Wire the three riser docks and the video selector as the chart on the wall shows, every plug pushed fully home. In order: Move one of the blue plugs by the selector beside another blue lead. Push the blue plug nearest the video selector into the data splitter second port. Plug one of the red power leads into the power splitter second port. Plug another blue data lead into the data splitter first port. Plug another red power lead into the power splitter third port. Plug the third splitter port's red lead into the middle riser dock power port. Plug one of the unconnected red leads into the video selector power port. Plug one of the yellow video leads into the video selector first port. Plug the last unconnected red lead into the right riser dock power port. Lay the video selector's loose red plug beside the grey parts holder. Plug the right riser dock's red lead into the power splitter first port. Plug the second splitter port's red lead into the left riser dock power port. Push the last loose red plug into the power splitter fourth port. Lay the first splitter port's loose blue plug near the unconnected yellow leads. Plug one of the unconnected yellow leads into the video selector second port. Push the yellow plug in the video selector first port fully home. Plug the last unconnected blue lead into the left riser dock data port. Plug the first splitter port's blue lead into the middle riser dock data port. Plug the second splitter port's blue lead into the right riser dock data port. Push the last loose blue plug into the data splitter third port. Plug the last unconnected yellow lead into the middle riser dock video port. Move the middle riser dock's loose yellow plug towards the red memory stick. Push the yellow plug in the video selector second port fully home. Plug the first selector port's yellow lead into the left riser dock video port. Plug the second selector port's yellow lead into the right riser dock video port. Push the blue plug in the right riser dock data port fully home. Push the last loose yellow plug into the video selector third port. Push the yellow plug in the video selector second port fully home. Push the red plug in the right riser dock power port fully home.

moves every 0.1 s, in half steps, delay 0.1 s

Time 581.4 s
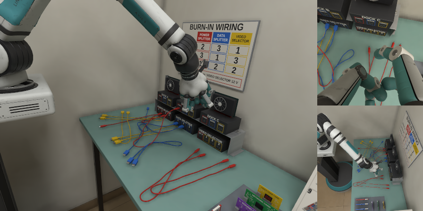C522 R542565417539582542497547412039t500528600i524493647m516522608r484522608l477492647e435454394

R498542498e502542500
R498536498e500540500
R498538500e500540500
R498538500e500540500
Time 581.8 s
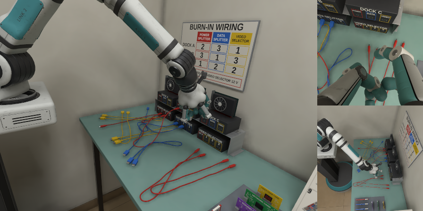C522 R542574417539582542497547412039t500528600i524493647m516522608r484522608l477492647e435464394

R498538500e500540500
R498536498e498540500
R498536498e498540500
R498538500e500540500
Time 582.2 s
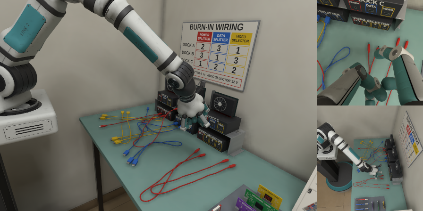C522 R542583417539582542497547412039t500528600i524493647m516522608r484522608l477492647e435472394

R498538500e500540500
R498536500e498540500
R498528500e494538500
R498514500e494526500
